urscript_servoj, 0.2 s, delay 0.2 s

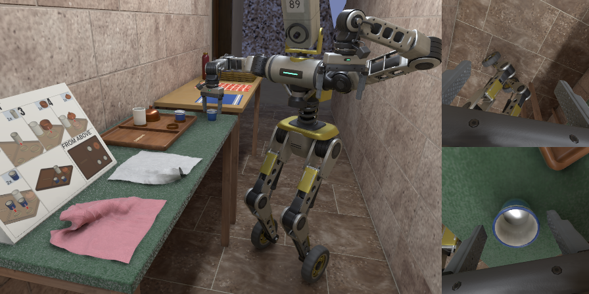R joints 106 104 -107 139 -93 92 21, 245 -362 52, 0 0 -100, 26 -97 0, 79. L joints 159 66 -132 105 119 -106 79, 350 350 273, 0 0 -100, 71 -71 0, 110. Torso joints 367. Base. Camera 1247 798 480, -63 -68 -38, -74 67 1
servoj([1.8583, 1.8143, -1.8706, 2.4339, -1.6280, 1.6107, 0.3703]) # right
rq_move(71) # right
servoj([2.7703, 1.1477, -2.3030, 1.8341, 2.0812, -1.8468, 1.3734]) # left
rq_move(0) # left
set_torso([0.367])
set_base([0.000, 0.000, 0.0000])

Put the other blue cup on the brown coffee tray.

servoj([1.8090, 1.8120, -1.9191, 2.4292, -1.6952, 1.5366, 0.3709]) # right
set_base([0.000, 0.000, -0.0003])
